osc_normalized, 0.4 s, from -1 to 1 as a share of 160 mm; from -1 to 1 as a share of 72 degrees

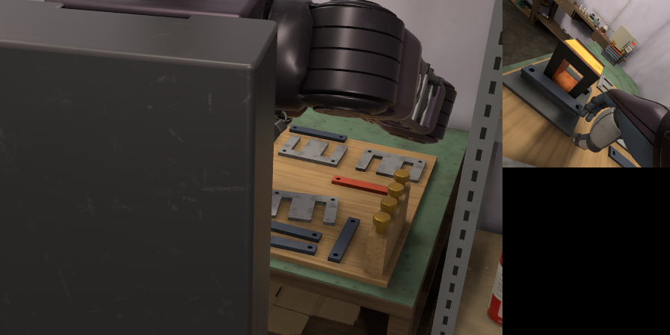R 511 37 52, 0 0 -100, 19 98 0, 28, tips 13 19 104, 20 59 105, 5 60 105, -9 34 55, -18 32 50. Base. Camera -553 -202 700, 84 18 -51, 21 -98 1

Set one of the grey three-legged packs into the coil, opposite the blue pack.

[0.100, -0.011, 0.139, 0.000, 0.000, 0.000, 0.31, 0.000, 0.000, 0.000, 0.000, 0.000, 0.000, 0.000, 0.000, 0.000, 0.000, 0.000, 0.000, 0.000, 0.000, 0.000, 0.000, 0.000, 0.000]
